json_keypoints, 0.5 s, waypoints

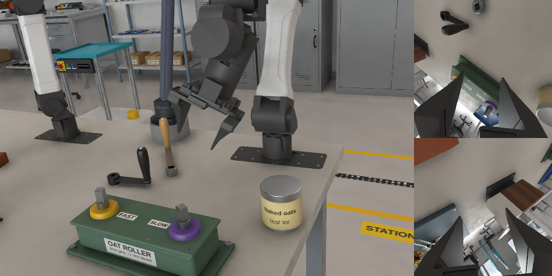R 329 -363 114, 50 50 -71, -13 85 51, 75. L 247 213 127, 28 -43 -86, -10 88 -47, 63. Camera 810 520 400, -81 -42 -40, -41 90 -11
{"right": {"points": [268.3, -422.9, 198.5, 334.6, -403.7, 89.5, 322.5, -322.8, 137.8]}, "left": {"points": [212.7, 264.3, 229.9, 242.5, 249.1, 107.4, 251.0, 176.5, 146.7]}}

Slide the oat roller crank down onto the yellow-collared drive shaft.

{"left": {"points": [211.3, 219.0, 230.7, 242.6, 187.9, 113.2, 191.6, 139.3, 135.7]}}
